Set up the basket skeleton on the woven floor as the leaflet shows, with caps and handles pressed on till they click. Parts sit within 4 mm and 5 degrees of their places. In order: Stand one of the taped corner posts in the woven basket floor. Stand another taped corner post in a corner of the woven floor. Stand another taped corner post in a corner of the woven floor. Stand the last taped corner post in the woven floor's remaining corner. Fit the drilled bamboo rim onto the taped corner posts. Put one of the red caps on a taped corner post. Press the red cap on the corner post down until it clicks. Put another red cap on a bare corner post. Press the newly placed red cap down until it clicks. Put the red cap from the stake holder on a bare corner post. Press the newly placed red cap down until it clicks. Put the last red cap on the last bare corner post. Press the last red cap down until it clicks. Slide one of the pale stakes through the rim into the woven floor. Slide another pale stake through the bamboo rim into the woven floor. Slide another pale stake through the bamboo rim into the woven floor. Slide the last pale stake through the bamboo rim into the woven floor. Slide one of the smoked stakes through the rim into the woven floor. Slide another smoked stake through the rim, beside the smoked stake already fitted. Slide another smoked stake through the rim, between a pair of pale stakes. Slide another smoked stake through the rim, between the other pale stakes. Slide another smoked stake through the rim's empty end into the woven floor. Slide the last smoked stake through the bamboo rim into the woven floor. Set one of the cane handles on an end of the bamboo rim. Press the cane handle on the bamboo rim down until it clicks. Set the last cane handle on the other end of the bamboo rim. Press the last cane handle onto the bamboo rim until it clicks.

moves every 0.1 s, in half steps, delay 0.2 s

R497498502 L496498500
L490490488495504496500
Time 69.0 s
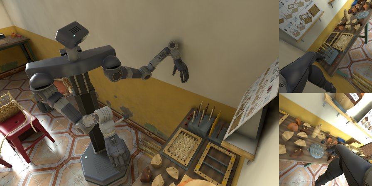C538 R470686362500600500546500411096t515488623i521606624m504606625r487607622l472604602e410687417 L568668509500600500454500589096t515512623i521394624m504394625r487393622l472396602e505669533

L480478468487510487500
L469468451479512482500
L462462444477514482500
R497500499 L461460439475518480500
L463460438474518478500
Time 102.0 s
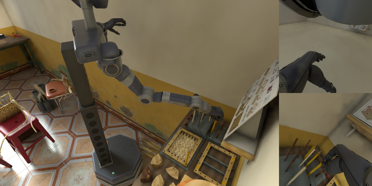C538 R620705437528596501596472505000t516542622i516560626m505551622r490540566l479539560e506661451 L462597585585545529447573543096t515512623i521394624m504394625r487393622l472396602e411667577

R493444493
R475442468
R454458442
R436478425
R426492421
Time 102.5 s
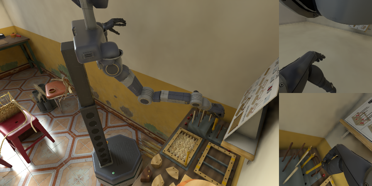C538 R615694430528596501596472505000t516542622i516560626m505551622r490540566l479539560e503663450 L462597585585545529447573542096t515512623i521394624m504394625r487393622l472396602e411667577

R416498430
R405500444
R399500460
R395500472
R392500479
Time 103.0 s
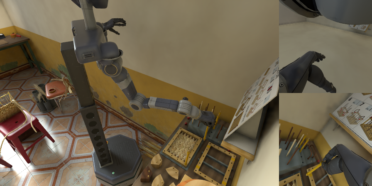C538 R588693413528596501596472505000t516543622i516560626m505551622r490540566l479539560e488671446 L462597585585545529447573543096t515512623i521394624m504394625r487393622l472396602e411667577

R390502480
R392502479
R392502479
R391500477
R391500477
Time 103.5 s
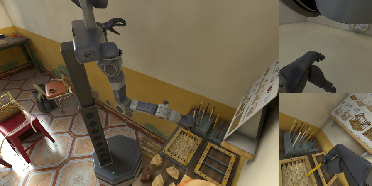C538 R558693407528596501596472505000t516542622i516560626m505551622r490540566l479539560e464676446 L462597585585545529447573543096t515512623i521394624m504394625r487393622l472396602e411667577

R392502479
R396504478
R421520484e438486511
R450534489
R477526493
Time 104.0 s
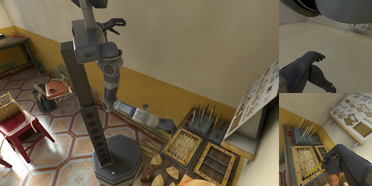C538 R534694403528596501596472505000t516543622i516560626m505551622r490540566l479539560e443674450 L462597585585545529447573543096t515512623i521394624m504394625r487393622l472396602e411667577

hold
hold
hold
hold
hold
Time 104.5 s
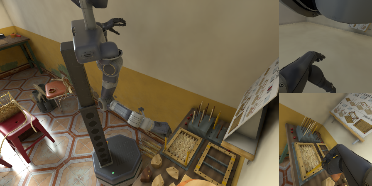C538 R531698402528596501596472505000t516543622i516560626m505551622r490540566l479539560e440673450 L462597585585545529447573543096t515512623i521394624m504394625r487393622l472396602e411667577

hold
R499502498499500503500
hold
R500502500499500503500
R500502500500500504500
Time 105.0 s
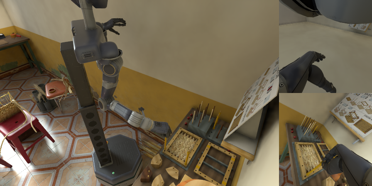C538 R531698402526596501596474505000t516542622i516560626m505551622r490540566l479539560e441673450 L462597585585545529447573543096t515512623i521394624m504394625r487393622l472396602e411667577

R500502500500500504500
R499504498
hold
hold
hold
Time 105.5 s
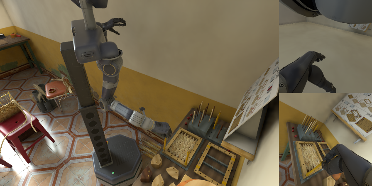C538 R531699402524597501597476505000t516542622i516560626m505551622r490540566l479539560e442673450 L462597585585545529447573543096t515512623i521394624m504394625r487393622l472396602e411667577

hold
hold
hold
hold
hold
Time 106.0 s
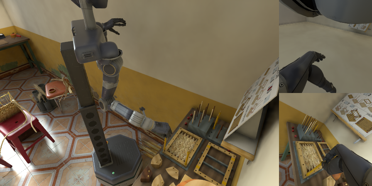C538 R531699402524597501597476505000t516542622i516560626m505551622r490540566l479539560e442673450 L462597585585545529447573543096t515512623i521394624m504394625r487393622l472396602e411667577

hold
hold
R500498500
hold
R502500499
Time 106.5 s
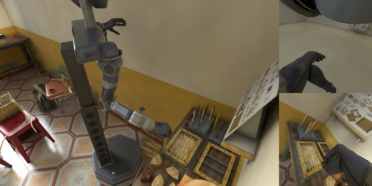C538 R531699402524597501597476505000t516542622i516560626m505551622r490540566l479539560e442673450 L462597585585545529447573543096t515512623i521394624m504394625r487393622l472396602e411667577

hold
hold
hold
hold
hold
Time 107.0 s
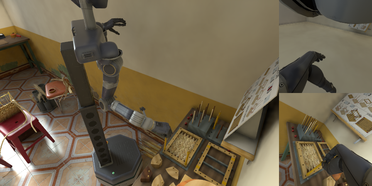C538 R531699402524597501597476505000t516542622i516560626m505551622r490540566l479539560e442673450 L462597585585545529447573543096t515512623i521394624m504394625r487393622l472396602e411667577

hold
hold
R498504501
R498510501
R499514498
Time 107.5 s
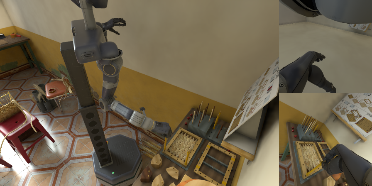C538 R531699402524597501597476505000t516542622i516560626m505551622r490540566l479539560e442673450 L462597585585545529447573543096t515512623i521394624m504394625r487393622l472396602e411667577

R499516498
R497518499
R494522499499500498500
hold
R497504499
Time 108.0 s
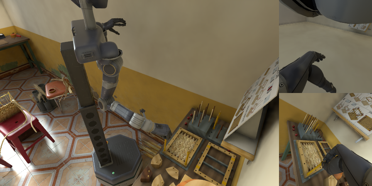C538 R531704402524597501597476506000t516542622i516560626m505551622r490540566l479539560e439673450 L462597585585545529447573543096t515512623i521394624m504394625r487393622l472396602e411667577

hold
hold
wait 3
Rt500496500i500501500
Rt501497499i500501500
Ri499500500
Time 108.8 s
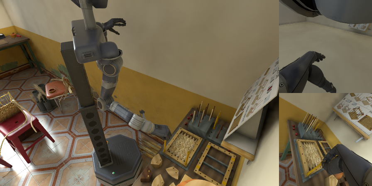C538 R531705402525597500597475505000t516542622i516560626m505551622r490540566l479539560e439673450 L462597585585545529447573543096t515512623i521394624m504394625r487393622l472396602e411667577

Rt500496500i499500500
Rt499494502
Rt498495501i500501500
Rt499497501
Rt499497501i500501500
hold
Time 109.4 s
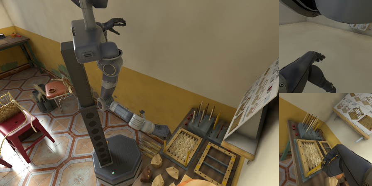C538 R531705402525597500597475505006t516535623i516560626m505551622r490540566l479539560e439673450 L462597585585545529447573543096t515512623i521394624m504394625r487393622l472396602e411667577

Rt500498501
Rt500498501
hold
R500496500
R503478498
R509460499
R526452507
R547454518
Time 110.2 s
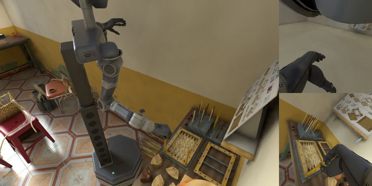C538 R532699403525597500597475505010t515531625i516560626m505551622r490540566l479539560e441673450 L462597585585545529447573543096t515512623i521394624m504394625r487393622l472396602e411667577

R569472530
R586490538
R592498541
R592498544
R591498542
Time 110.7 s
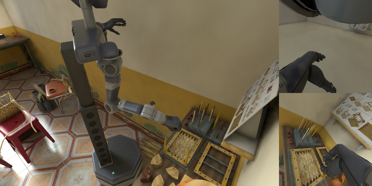C538 R551694411524597501597476505010t515531625i516560626m505551622r490540566l479539560e454676447 L462597585585545529447573543096t515512623i521394624m504394625r487393622l472396602e411667577

R590498540501500497500
R591496542
R591496542
R590498540
R590498540
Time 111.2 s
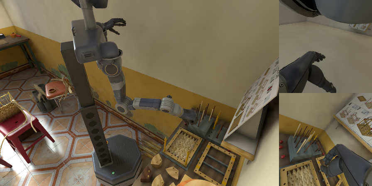C538 R578693423525597501597475505010t515531625i516560626m505551622r490540566l479539560e473675447 L462597585585545529447573543096t515512623i521394624m504394625r487393622l472396602e411667577

R590498540
R590498540
R590498540
R590498540
R590498540
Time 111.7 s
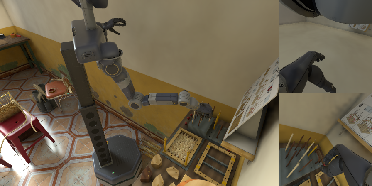C538 R603693434525597501597475506010t515531625i516560626m505551622r490540566l479539560e494668450 L462597585585545529447573543096t515512623i521394624m504394625r487393622l472396602e411667577

R588496539
R576496534
R559498526
R531500511
hold
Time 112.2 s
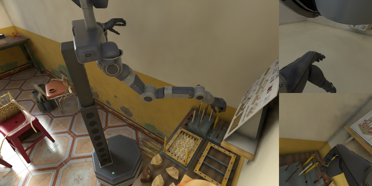C538 R626693445525597501597475506010t515531625i516560626m505551622r490540566l479539560e512656452 L462597585585545529447573543096t515512623i521394624m504394625r487393622l472396602e411667577

R496500498
hold
hold
hold
hold
hold
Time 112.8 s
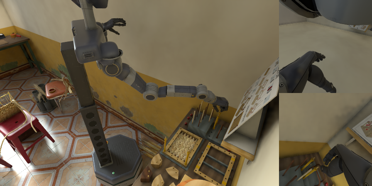C538 R627693445525597501597475505010t515531625i516560626m505551622r490540566l479539560e513655452 L462597585585545529447573543096t515512623i521394624m504394625r487393622l472396602e411667577

hold
R499516498
R501536497
R501540497
R501532497
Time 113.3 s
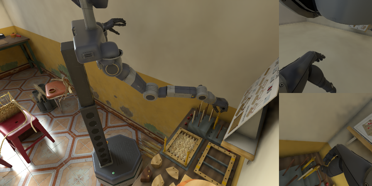C538 R628698445525597501597475505010t515531625i516560626m505551622r490540566l479539560e513655451 L462597585585545529447573543096t515512623i521394624m504394625r487393622l472396602e411667577

R499526498
R496522500
R491514501
R491506501
R494502502
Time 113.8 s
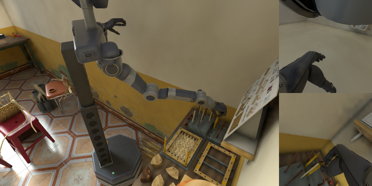C538 R627704445525597501597475505010t515531625i516560626m505551622r490540566l479539560e512655450 L462597585585545529447573543096t515512623i521394624m504394625r487393622l472396602e411667577

hold
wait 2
Rt500508498
Rt501510498
Rt501509498
Rt501508498
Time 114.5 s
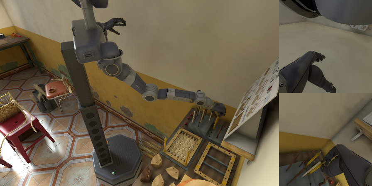C538 R627705445525597501597475505004t515536623i516560626m505551622r490540566l479539560e512656450 L462597585585545529447573543096t515512623i521394624m504394625r487393622l472396602e411667577

Rt501507498
Rt501507498
Rt501507498
hold
Rt500504499i500499500
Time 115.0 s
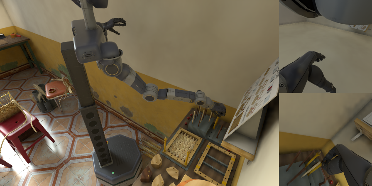C538 R627705445525597501597475505000t516543622i516561626m505551623r490540566l479539560e512656450 L462597585585545529447573543096t515512623i521394624m504394625r487393622l472396602e411667577

Rt500502499i500498500
hold
hold
R497472499
R494448494
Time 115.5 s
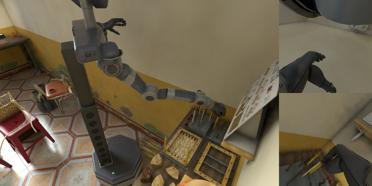C538 R627705445525597501597475505000t517545621i516562627m505551622r490540566l479539560e512656450 L462597585585545529447573543096t515512623i521394624m504394625r487393622l472396602e411667577

R477444472
R458454449e475522497
R443472429
R436492422502500499500
R431500421
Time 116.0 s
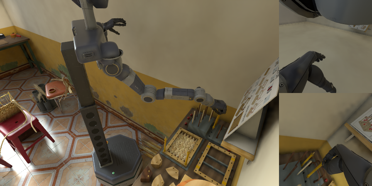C538 R621693438526597501596474505000t517545621i516562627m505551622r490540566l479539560e506661450 L462597585585545529447573543096t515512623i521394624m504394625r487393622l472396602e411667577

R426500428
R416500461
R408500497
R410500533
R416500558
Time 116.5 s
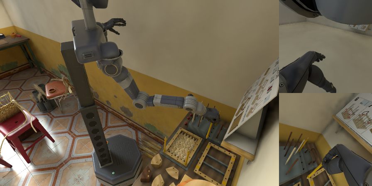C538 R600693422526596501596474505000t517545621i516561627m505551622r490540566l479539560e490670447 L462597584585545529447573543096t515512623i521394624m504394625r487393622l472396602e411667577

R420500568
R420500568
R421500566
R425502562
R443518548
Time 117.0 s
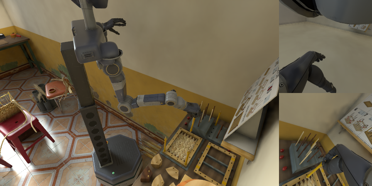C538 R577693438526596501596474505000t517545621i516561627m505551622r490540566l479539560e464676447 L462597585585545529447573542096t515512623i521394624m504394625r487393622l472396602e411667577

R466532529
R484524512
hold
hold
hold
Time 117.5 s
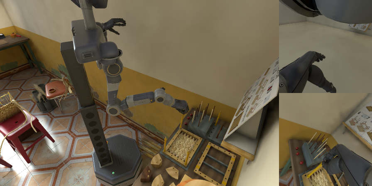C538 R566698447526597501596474505000t517545621i516561627m505551622r490540566l479539560e453676443 L462597585585545529447573542096t515512623i521394624m504394625r487393622l472396602e411667577

hold
hold
hold
R499500498
R499502498502500499500
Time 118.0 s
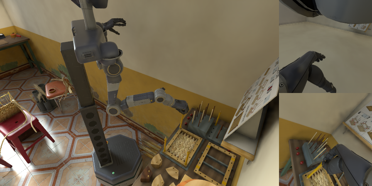C538 R566698447526597501596474505000t517545621i516561627m505551622r490540566l479539560e453676443 L462597585585545529447573542096t515512623i521394624m504394625r487393622l472396602e411667577

R499502498502500496500
R499502498502500496500
R497500499503500498500
R497500499503500498500
R499502498502500496500
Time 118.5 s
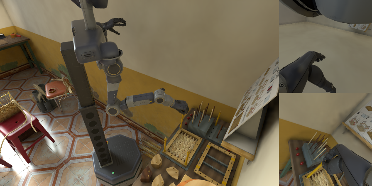C538 R566698447528596503596472505000t517545621i516561627m505551622r490540566l479539560e452676443 L462597585585545529447573543096t515512623i521394624m504394625r487393622l472396602e411667577

R499502498502500496500
R498502497502500496500
R498502497503500498500
hold
hold
